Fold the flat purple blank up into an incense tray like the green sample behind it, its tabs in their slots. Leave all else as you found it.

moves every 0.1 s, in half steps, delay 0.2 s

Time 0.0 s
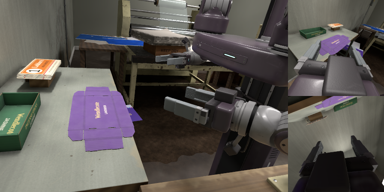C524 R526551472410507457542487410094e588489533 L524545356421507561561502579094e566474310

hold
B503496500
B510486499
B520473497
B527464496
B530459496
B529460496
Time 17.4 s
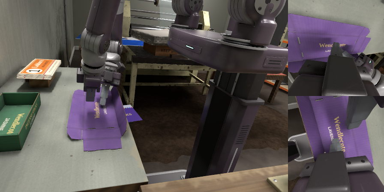C524 R468586414493585447403482485000e481469448 L461576403483593533477464590000e495459385

R495470516 L530534442502494514500
R485446529 L521538461500496510500
R475436541500502503500 L515534478
R453452547505504507500 L507528491499500502500
R435474550508504509500 L501524496499500502500
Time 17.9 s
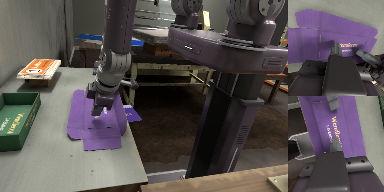C524 R466580417493585447403482485000e481463452 L468582390471590534477459588000e499462373

R422488550508506512500 L498518499
R420492549508506512500 L498512499
R422492550508506512500 Le482510494
R423492549508506512500
R432494541508506509500
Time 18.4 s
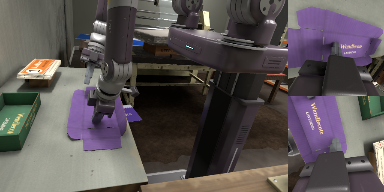C524 R447572432482587454404474488000e478456463 L469588388470589533478459589000e498467371

R447496532507506508500
R469496519
hold
R498498499
hold
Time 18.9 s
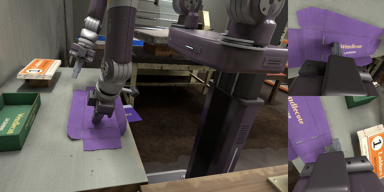C524 R433571442475588459406468490000e475457469 L469588388470589533477459589000e498467371

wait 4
R501498498
hold
hold
L497476498500502497500
L491444498498502493500
L478424505497502490500
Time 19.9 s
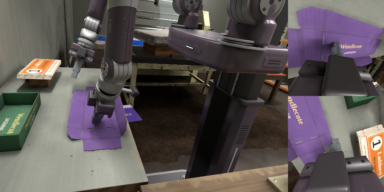C524 R433571441475588459406468490000e475457468 L469588388470589534477459588000e498467371

R507498498 L462426513497504490500
R524498489498498499500 L439456523499504489500
R544498476497498495500 L420490531499504489500
R561500464495496491500 L410506533497504490500
R574500454492494488500 L413510533499502492500
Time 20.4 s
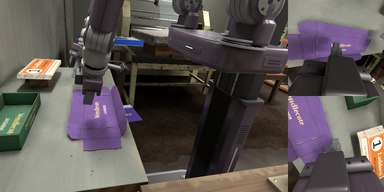C524 R434571440475588459406468490000e476457468 L462573390478592533477462590000e498455376

R581498452492494488500 L426526528501502493500
R584500452492496488500 L444544522499502494500
R583502451490496490500 L469552514
R579508448490494490500 L491548505
R561528449493496492500 L499536502
